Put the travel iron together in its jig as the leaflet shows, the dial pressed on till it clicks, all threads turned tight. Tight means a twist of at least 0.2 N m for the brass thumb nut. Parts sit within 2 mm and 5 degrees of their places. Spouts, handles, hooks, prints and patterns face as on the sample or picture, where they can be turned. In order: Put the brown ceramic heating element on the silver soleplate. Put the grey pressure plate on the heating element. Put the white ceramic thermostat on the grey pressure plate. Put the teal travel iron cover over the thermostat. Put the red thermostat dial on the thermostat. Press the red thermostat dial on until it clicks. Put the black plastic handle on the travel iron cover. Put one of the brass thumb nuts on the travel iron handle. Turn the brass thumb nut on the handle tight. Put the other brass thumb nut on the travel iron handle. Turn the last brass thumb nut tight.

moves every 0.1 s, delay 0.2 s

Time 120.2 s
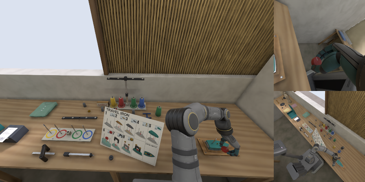C536 R620650316500600500553500415026t513520604i517558605m503558605e536577305

hold
hold
R506504508
R513508517500501500500
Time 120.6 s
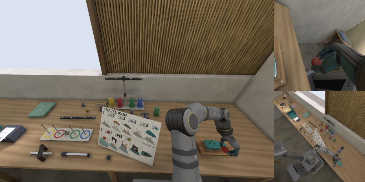C536 R621647315500600500552500415026t513520604i517558605m503558605e538573305

R522511530500502500500
R529513540
R535515549500503500500t500513497i500492498
R538519554500503501500t500514496i500491497m500495498
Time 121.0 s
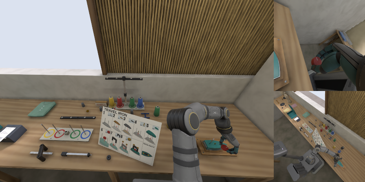C536 R625648319500600500552500414026t513520604i517558605m503558605e542577307

R536532550t501516496i500490497m500494498
R530546542500502501500
R519553527
R510552515
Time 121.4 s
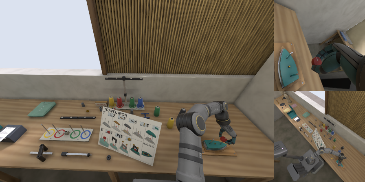C536 R636653334500600499549500413025t512520604i518558605m503558605e557591313

R504543506
R501532502t502513497i499492499m501495499
Rt502511498i499494499m501496499
R500510500
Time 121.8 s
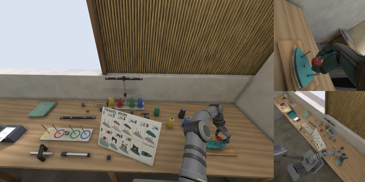C536 R640668341499600499548500412025t512520604i518558605m503558605e567605314

R500504500501500500500
hold
hold
hold
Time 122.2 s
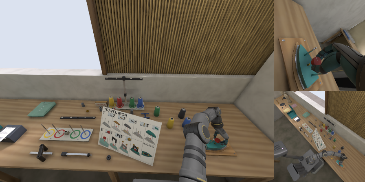C536 R640672341499600500548500412025t513520605i517558605m504558605e567607314

hold
hold
hold
R501501500
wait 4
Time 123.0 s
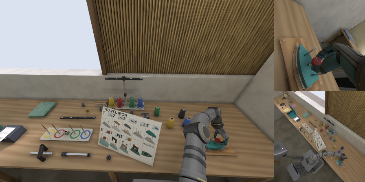C536 R641673341499600500548501412025t513520605i517558605m504558605e567607314

R500502500
R500504500
R500506500
R501508500
R501508500500501501500
R501509500
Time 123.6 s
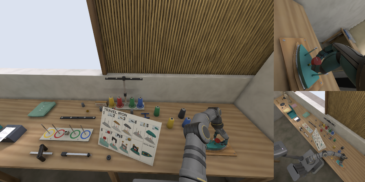C536 R641673341499600500548501412025t513520605i517558605m504558605e568608314

R500508500
R500508500
R500508500
R501509500499500501500
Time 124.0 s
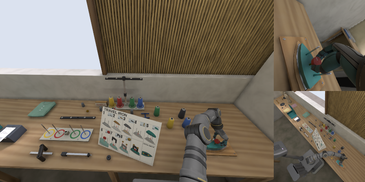C536 R641676341498600500547501412025t513520605i517558605m504558605e569610313

R501509500
R501509500499501501500
R500508500
R500509500
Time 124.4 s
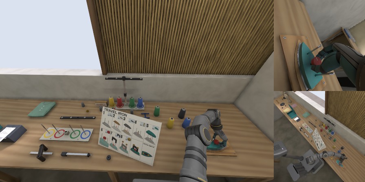C536 R641678341498600499547501412025t513520605i517558605m504558605e570612313

R500508500
R500508500
R500508500
R500509500
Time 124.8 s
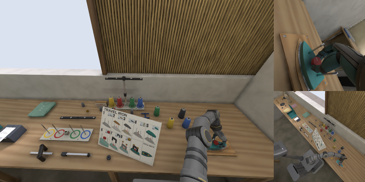C536 R641680341497600499546500411025t513520605i517558605m504558605e571614313

R500508500
hold
hold
Rt501512497i500493498
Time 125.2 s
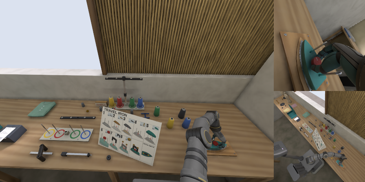C536 R641682341497600499546500411025t513520605i517558605m504558605e572615312

Rt501514497i500492498
Rt501515496i500491497m500495498
Rt501516495i500490497
R500502500500499500500
R500501500500497500500t501516496
R500501500500496500500
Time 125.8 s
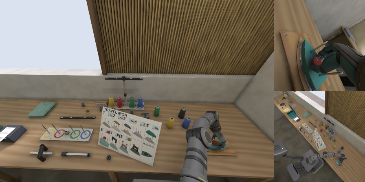C536 R641683341497600499546500411025t513520604i518558605m504558605e572615312

hold
Rt501510498i499494499m500496500
hold
Rm500496499
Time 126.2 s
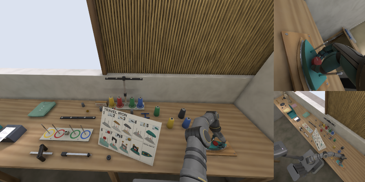C536 R641683341497600499549501413025t513520604i518557605m504558605e570614313

hold
hold
Rt500505499i500497499m500498499
R500501500t500501500i500501500m500500501
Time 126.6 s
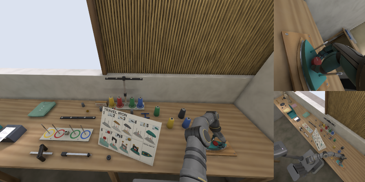C536 R641683341497600499550500413025t513520604i517558605m504558605e570614313

R499497500500500499500t500499500m500501500
R499493500501500497500t500499500i500502500m500502500
R499490500t500498500i500502500m500502500
R499488500t500497500i500503500m500503500
Rt500495500i500505500m500505500
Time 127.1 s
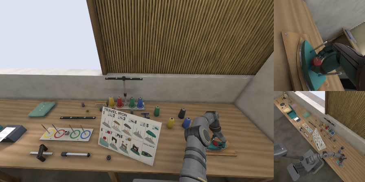C536 R641682341498600499549500413029t513518605i517560605m504560605e569613313

R500495501t500496500i500504500
hold
hold
hold
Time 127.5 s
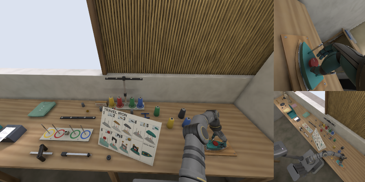C536 R641679341500600500550500413037t513514605i517564605m504564605e567610314

R500502499t500504500i500498500m500497500
Rt500510500i500492500m500491500
Rt500513500i500489500m500488500
R500502500t500512500i500489500m500488500
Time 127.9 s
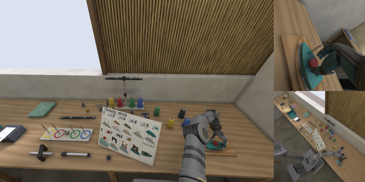C536 R641679341500600500550500413036t513515605i517564605m504564605e568610314

Rt500505499i500497500m500498500
Rt502521492i500487496m500493497
Rt500502500i500497500m500497500
Rt501512496i500492497m500494498
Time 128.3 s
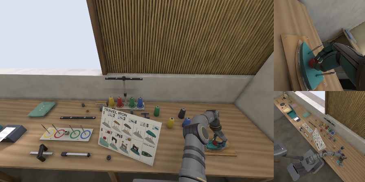C536 R641679341500600500550500413014t513527604i517554605m504553605e567610314

Rt503523487i499484492m500490496
Rt500497501i500501501m500500501
Rt500498501i500500501m500501501
R500503500t500488504i499505502m500504502
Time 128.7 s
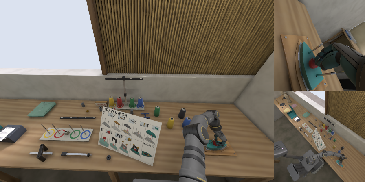C536 R641679341500600500550500413000t513541600i518546603m503545602e567610314

R500504500t500492503i500502501m500503501
R500506500m500502501
R500506500
R500507500t500498501
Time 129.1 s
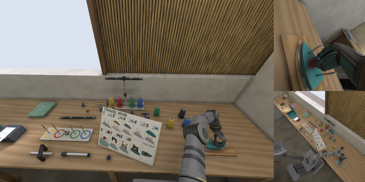C536 R641679341500600500550500413005t513531604i518550605m503549605e568611314

R500509500
R500511500t500498501
R500513500t500497501i500501501
R500514500m500502501
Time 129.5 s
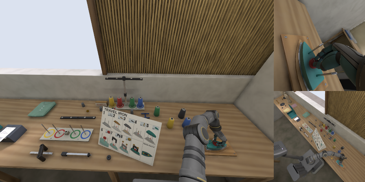C536 R641680341500600500550500413006t513530604i518549605m504549605e568611314

R499515501
R499515501i500502501
R499515501t500497500i500503501m500503502
hold
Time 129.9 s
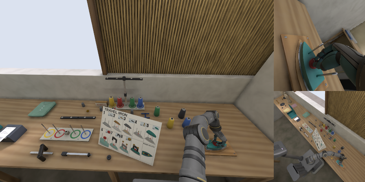C536 R642680341501600500550500413005t513530604i518548605m504548604e569611315

Rt500496500
Ri500504501m500504502
Rt500496501
Rt500493501i500508501m500508502
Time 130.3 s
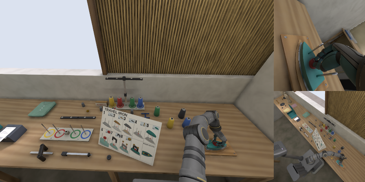C536 R642680341501600500550500413006t513529604i518548605m504548604e569611315

R499512501t500486501i500515501m500516502
R499510501t500477501i499523500m500524501
R500507501t501471501i499528500m500527501
R500505500t501476500i500522499m500523500
R501500499t500496500i501503500m499522502
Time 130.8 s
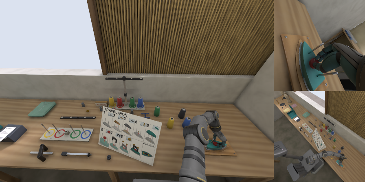C536 R641680341501600500550500413020t513524604i517556605m504557604e568611315

R500495500t499506500i501493500m500498500
R500493501t499509500i500491501m500490500
R500493501t500506500m500488500
R500493500
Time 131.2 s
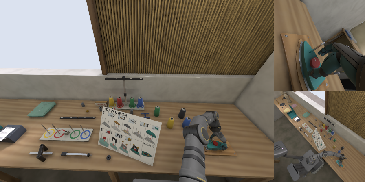C536 R641681341500600500549500413057t513506604i518572605m503579605e568611314

R500494500i500499500
hold
hold
hold
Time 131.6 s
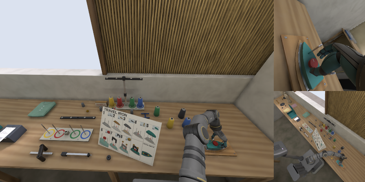C536 R641678341500600500550500413043t513512604i517567605m503567605e567610314

hold
R500490500t500504500i500496500m500496500
R500477499t501513498i500492499
R499460498t500501500i500498500m500499500
R496449495t500507499i500495500m500497500
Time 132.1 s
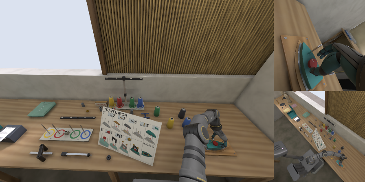C536 R641677341500600500550500413041t513512604i517566605m503566605e567609314

R487445483t499497501i500501501m500499501
R475449469i500501500e456445497
R463466453
R456486444t500498500
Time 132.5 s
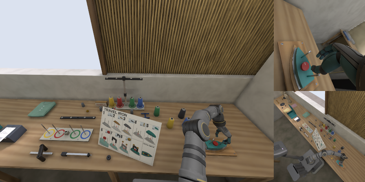C536 R640664339500600500550500413030t513519604i517560605m503563605e564600314

R458506446
R464518454m500500499
R474521467
R483519478
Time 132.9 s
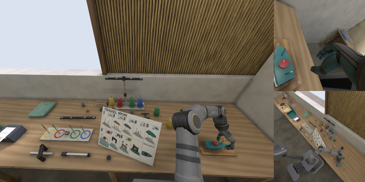C536 R629655325500600501550500413034t512516604i517563605m503563606e547584312

R491513488
R496508494
hold
hold
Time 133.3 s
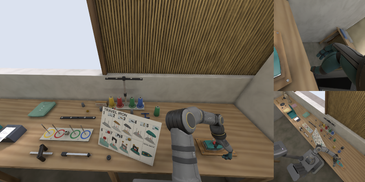C536 R622661316500600500550500413034t512516604i517563605m503563605e541581310

hold
hold
B499502500
B498506500
B497513500
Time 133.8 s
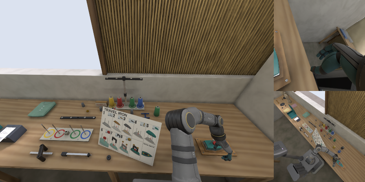C536 R621662316500600500550500413034t512516604i517563605m503563605e541581310

B496519500
B495525500
B494530500
R499501500 B493535500
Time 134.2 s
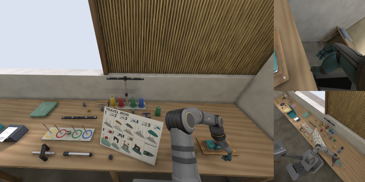C536 R617665317500600500550500414034t512516604i517563605m503563605e536584310

B492540500
B491545500
B489550500
B488554500
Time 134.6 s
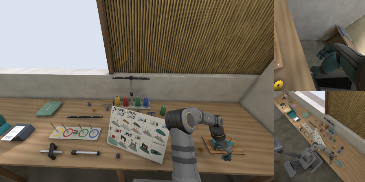C536 R617661315500600500549500413034t512516604i517563605m503563605e537580310

B487558500
B487561500
B487565500
B486568501
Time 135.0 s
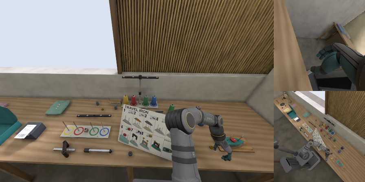C536 R617664319500600500551500414034t512516604i517563605m503563605e537583313

B485571501
B484573500
B484575500
B484577500
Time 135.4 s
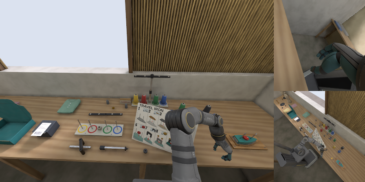C536 R615662317500600500550500413034t512516604i517563605m503563605e535581311

B484578500
B483579500
B483579500
B483579500
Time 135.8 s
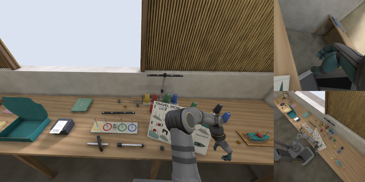C537 R615664317500600500550500413034t512516604i517563605m503563605e535583311

B484578500
B484577501
B484576501
B484574500
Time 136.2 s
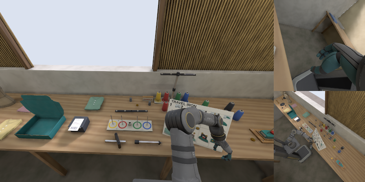C536 R617664316500600500550500413034t512516604i517563605m503563605e536583310

B485572500
B485569500
B486567500
B486563500
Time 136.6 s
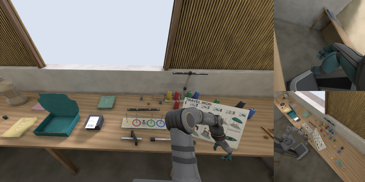C536 R617663317500600500550500413034t512516604i517563605m503563605e537583311

B487560500
B488556500
B489552500
B490547500
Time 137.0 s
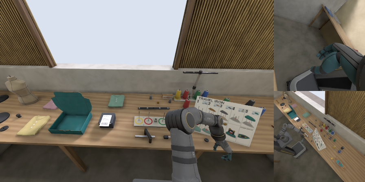C536 R619661321500600500551500414034t512516604i517563605m503563605e539581314

B491542500
B492537500
B493532500
B495527500
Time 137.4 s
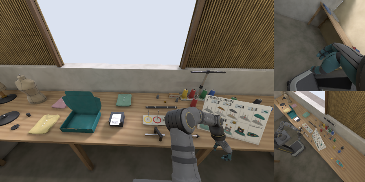C536 R615663318500600500550500413034t512516604i517563605m503563605e534582312

B496522500
B497516501
B497510500
B499505500
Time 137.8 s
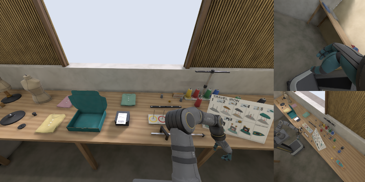C536 R620664318500600500550500413034t512516604i517563605m503563605e540583312

hold
hold
hold
hold
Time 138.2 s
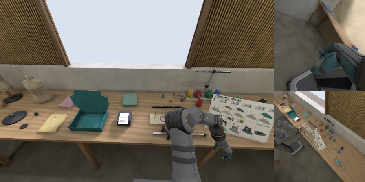C535 R626659321500600500550500413034t512516604i517563605m503563605e546578316

R494503511500493500500
R486504523500485500500
R475506538500474500500
R465506549500466500500
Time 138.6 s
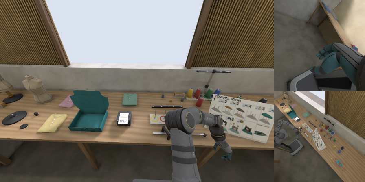C535 R626659322500600500551500414034t512516604i517563605m503563605e545578315

R455506558500458500500
R446505564500453500500
R437503564500451500500
R431502562500451500500
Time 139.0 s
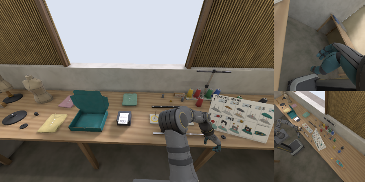C535 R617660335500600500575500433034t512516604i517563605m503563605e537576314

R426502556500452500500
R423502551501453500500
R420507545500454501500
R420512539500456501500
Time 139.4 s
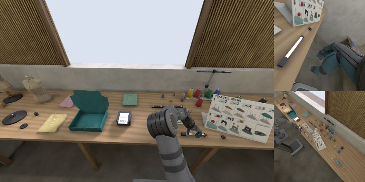C535 R597661354501600500598499479034t512516604i517563605m503563605e526573308

R429521530500462501500
R443526522501469501500
R463528513501480501500
R479526507
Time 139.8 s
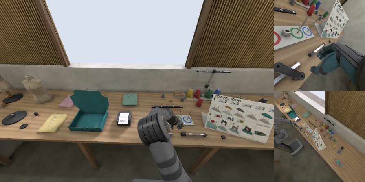C535 R573664367500600500596500526034t512516604i517563605m503563605e518571302

R491519503500496500500
hold
hold
hold
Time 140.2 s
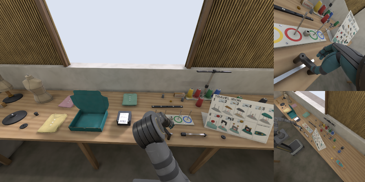C535 R563671370500600500590500543034t512516604i517563605m503563605e514574303

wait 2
R502503500
R502506500
R503508501500501500500
R502509501
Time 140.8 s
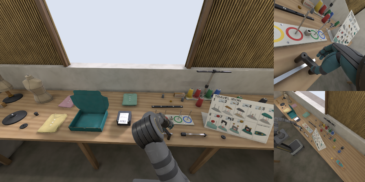C535 R563672370500600500590500543034t512516604i517563605m503563605e514575303

R502509501
R502509500
R502509500
R501509500
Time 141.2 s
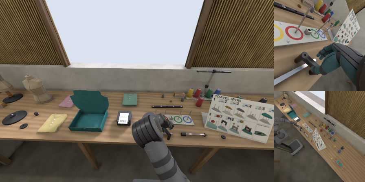C535 R564674370500600500591500542034t512516604i517563605m503563605e514577304

R501509500
R501508500
R501509500
R501509500
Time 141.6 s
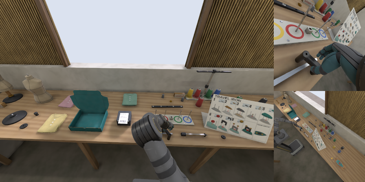C535 R564677370500600500591500542034t512516604i517563605m503563605e514578305

R500509500
R500508500
R500506500
hold
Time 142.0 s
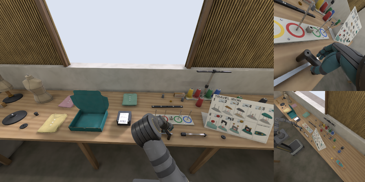C535 R564679370500600500591500542034t512516604i517563605m503563605e513580306

hold
hold
Rt500503500i500498500m500498500
Rt500505500i500496500m500496500
Ri500496500
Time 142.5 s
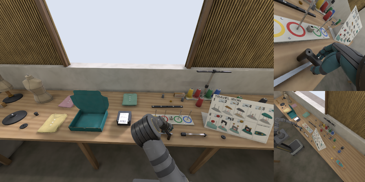C535 R564680370500600500591500542034t512516604i517563605m503563605e513581307

Rt500504500i500496500m500496500
Rt500504500i500496500m500496500
Rt500504500i500496500m500496500
Rt500504500i500496500m500496500
